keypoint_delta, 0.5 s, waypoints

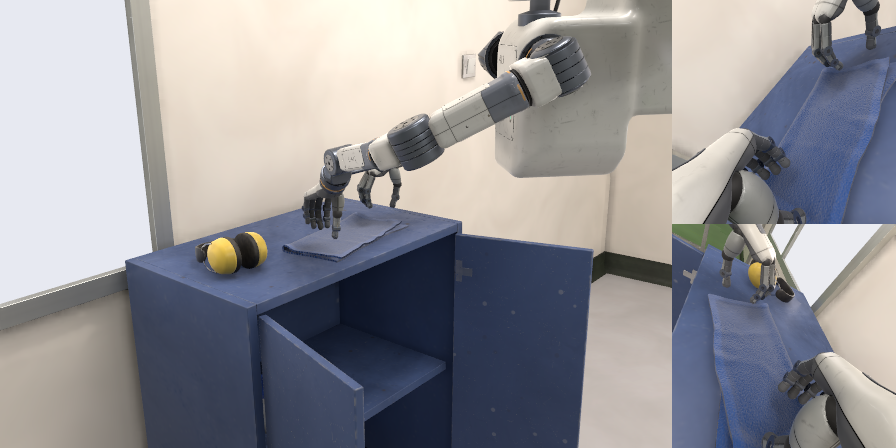R 103 468 1765, -7 99 -8, -96 -9 -27, 48, tips 15 15 124, 21 78 125, 4 78 125, -13 78 121, -27 81 110. L -29 470 1558, -3 100 9, 38 10 -92, 48, tips 15 -15 125, 21 -79 125, 4 -78 125, -13 -79 122, -27 -81 110. Camera 1435, -1 28 96, 100 3 0

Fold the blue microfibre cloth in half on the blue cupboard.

R500480500496500500505500502t500500501i500501500m500500500r499500500l500500500 L500480499498499504501500496t500500500i500500500m500499500r500500500l500500500
